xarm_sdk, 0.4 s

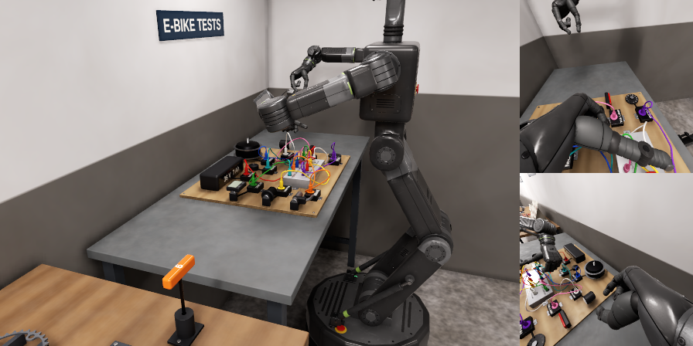R 429 -400 1114, -29 50 -82, 86 50 0, 12, tips 15 28 124, 15 66 125, 6 43 74, -10 40 66, -21 39 59. L 348 -75 978, -52 -10 -85, -18 98 -1, 48, tips 78 27 97, 19 -31 102, 6 -41 64, -10 -37 59, -21 -37 54. Base. Camera -111 1498 1421, 35 -87 -35, -93 -36 -2
right.set_servo_cartesian([429.0, -399.9, 1113.7, 179.7, -35.0, 120.5])
right.set_gripper_position(109)
right.move_thumb(15.3, 27.6, 123.8)
right.move_index(15.4, 66.4, 125.1)
right.move_middle(6.4, 43.3, 74.0)
right.move_ring(-10.0, 40.4, 66.2)
right.move_little(-21.3, 39.3, 59.5)
left.set_servo_cartesian([347.5, -75.3, 977.6, -179.5, -31.7, -170.0])
left.set_gripper_position(427)
left.move_thumb(77.7, 27.3, 96.8)
left.move_index(19.0, -31.2, 101.8)
left.move_middle(5.5, -40.7, 63.8)
left.move_ring(-9.5, -37.4, 59.1)
left.move_little(-21.0, -37.5, 54.5)
base.move(0.0, 0.0, 0.0)

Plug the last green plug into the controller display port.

right.set_servo_cartesian([429.1, -400.4, 1113.3, 179.7, -35.0, 120.5])
right.move_thumb(15.4, 27.5, 123.8)
right.move_index(15.3, 66.6, 125.1)
right.move_middle(6.3, 43.3, 74.1)
right.move_ring(-10.1, 40.5, 65.7)
right.move_little(-20.8, 39.5, 59.5)
left.set_servo_cartesian([336.9, -71.7, 979.5, -179.0, -21.7, -156.0])
left.set_gripper_position(423)
left.move_thumb(78.0, 27.3, 96.4)
left.move_index(18.8, -29.6, 95.3)
left.move_middle(5.5, -40.7, 63.7)
left.move_ring(-9.6, -37.5, 58.6)
left.move_little(-20.7, -37.8, 55.4)
